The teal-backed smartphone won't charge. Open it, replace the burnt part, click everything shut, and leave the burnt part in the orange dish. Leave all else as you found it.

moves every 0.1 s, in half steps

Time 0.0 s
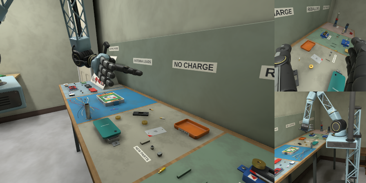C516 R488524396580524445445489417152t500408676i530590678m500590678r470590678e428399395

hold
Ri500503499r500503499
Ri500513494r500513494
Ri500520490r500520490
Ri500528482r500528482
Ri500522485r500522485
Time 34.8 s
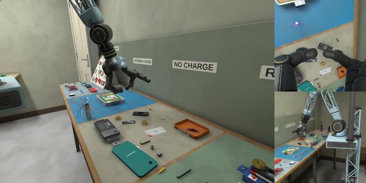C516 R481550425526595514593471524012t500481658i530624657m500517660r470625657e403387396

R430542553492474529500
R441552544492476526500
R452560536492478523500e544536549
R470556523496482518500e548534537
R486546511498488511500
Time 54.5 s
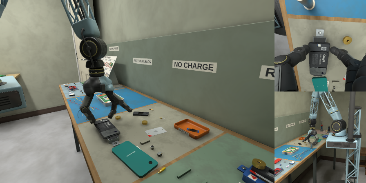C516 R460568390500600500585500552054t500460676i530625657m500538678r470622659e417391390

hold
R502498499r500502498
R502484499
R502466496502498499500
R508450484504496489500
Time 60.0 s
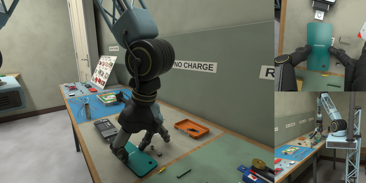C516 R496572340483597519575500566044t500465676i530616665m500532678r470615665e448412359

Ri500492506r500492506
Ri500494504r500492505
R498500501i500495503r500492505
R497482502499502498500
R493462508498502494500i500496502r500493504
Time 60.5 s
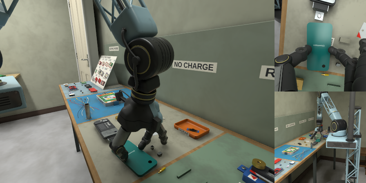C516 R496571340484597519576500565044t500465676i530607671m500532678r470605672e447412359

R483446520492504483500i500495503r500494503
R468444537488508474500i500494503
R452448559488510471500i500495503r500496502
R441456574491510472500i500496502r500496502
R434472585497510482500i500496502
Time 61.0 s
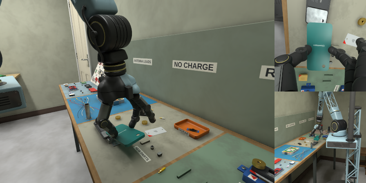C516 R486558353507599511579488560044t500465676i530600674m500532678r470597676e425394366

R429484588502510496500
R432498589507508510500
R438510584510508520500
R449522568513506528500
R463530550513504530500
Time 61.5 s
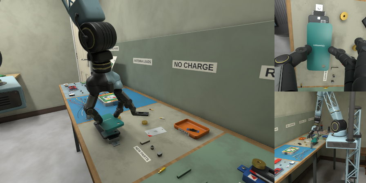C516 R470560374496598518584494553044t500465676i530598675m500532678r470596676e418390373

R478534531511502524500
R488534517506502515500
R495522506
hold
hold
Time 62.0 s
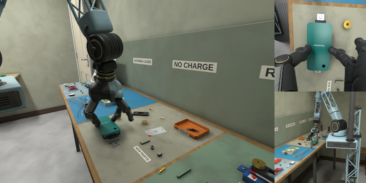C516 R468565377487597522585500552044t500465676i530598675m500532678r470596676e426395374

hold
hold
R503506500501502502500
R503510500e514510505
R503512500
R500508500
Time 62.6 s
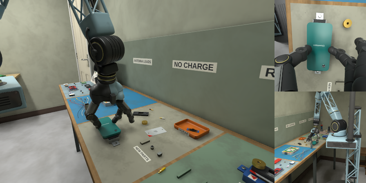C516 R468567377486597522586500551044t500465676i530598675m500532678r470596676e428396374

R498506501
R500508500
R500510500
R500514500
R500518500
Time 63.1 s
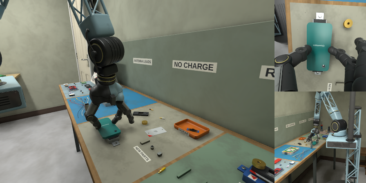C516 R468568377486597522586500552044t500464675i530598675m500532678r470596676e429397374

R500522500
R500522500
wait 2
R499510498
R499502498
R499498498
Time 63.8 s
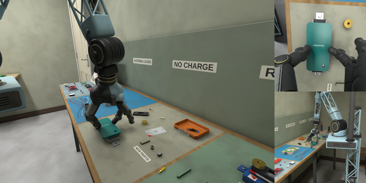C516 R468568378486596523586500552044t500464675i530598675m500531677r470596676e429397374

R499496498
hold
hold
R500500500500500500500
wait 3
Rt500524493m500465486r500501499
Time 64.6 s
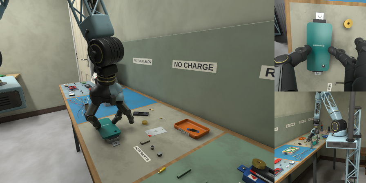C516 R468568377487597523586500552044t500464675i530598675m500532678r470596676e429397374

R500496500t500512497i500510494m500481494r500511494
Rt500494500i500521487m500504499r500517490
Rt500486500i500520487m500516500r500521487
Rt500484500i500516489m500519500r500518488
Rt500488501i500507494m500516501r500514489
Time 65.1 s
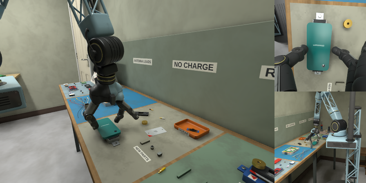C516 R468568377487597522586500552069t500453675i530617663m500546678r470620661e429397374

Ri500509492m500506500
Rt500498500i500505496
Ri500505496m500499500r500504496
Ri500503497
R499498498
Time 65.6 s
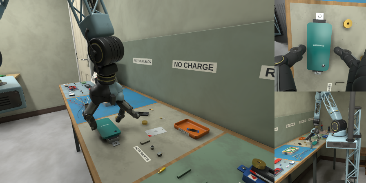C516 R468568377487597522586500552076t500449676i530623659m500548678r470622660e429397374

Ri500502498
R500492500i500504496r500503497
R500482500
R500468500499500498500i500504496
R496458501496500491500
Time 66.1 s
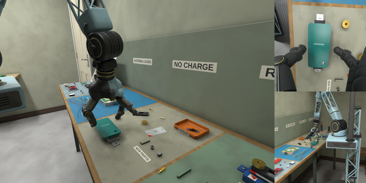C516 R468563377488597522586499552075t500449676i530622659m500548678r470621660e425394374

R493450500493502480500i500504496r500503497
R487440500490502473500e394448512
R484430499487502470500
R485426504486502468500r500503497
R486426501488504467500
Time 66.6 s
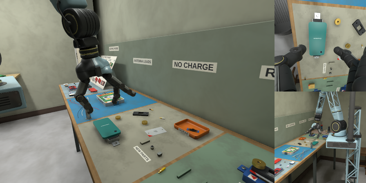C516 R466547377513598512585483551075t500449676i530622660m500548678r470619662e398382376

R487436500490502470500
R490448500491502474500r500503497
R496468501492502483500
R500484500496500491500r500503497
R502496499498500497500r500503497
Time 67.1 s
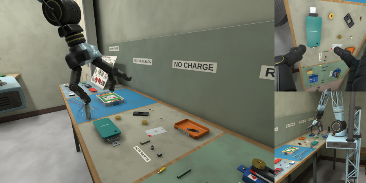C516 R464537377529596506581472551075t500449676i530622660m500548678r470617664e377377372

hold
hold
hold
Rr500506495
hold
hold
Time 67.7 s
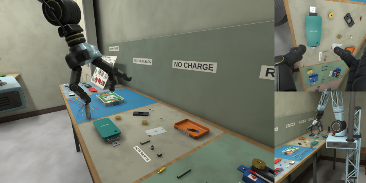C516 R464537377529596506582472551075t500449676i530622660m500548678r470617664e377377372

Rr500505496
Rr500505496
Rr500505496
Rr500504496
Rr500503497
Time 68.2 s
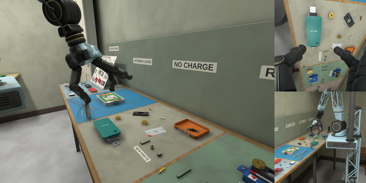C516 R464537377529596506582472551075t500449676i530622660m500548678r470623659e377377372

hold
hold
hold
hold
hold
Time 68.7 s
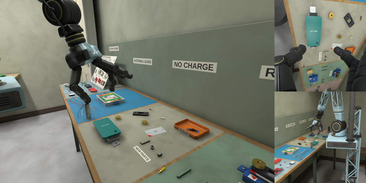C516 R464537377529596506582472551075t500449676i530622660m500548678r470624657e377377372

done
